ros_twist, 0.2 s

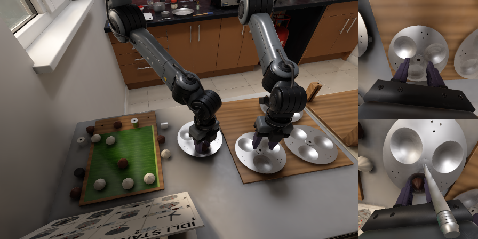R 408 -16 40, 0 0 -100, -40 92 0, 32. L 470 186 64, 0 0 -100, 29 96 0, 45. Base. Camera 755 -148 587, -67 10 -74, 20 98 -5

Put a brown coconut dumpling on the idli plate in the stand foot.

right_twist: {linear: {x: 0.000, y: 0.000, z: 0.000}, angular: {x: 0.00, y: 0.00, z: 0.00}}
right_gripper: {position: 0.047}
left_twist: {linear: {x: 0.000, y: 0.000, z: 0.000}, angular: {x: 0.00, y: 0.00, z: 0.00}}
left_gripper: {position: 0.045}
cmd_vel: {linear: {x: 0.000, y: 0.000}, angular: {z: 0.00}}
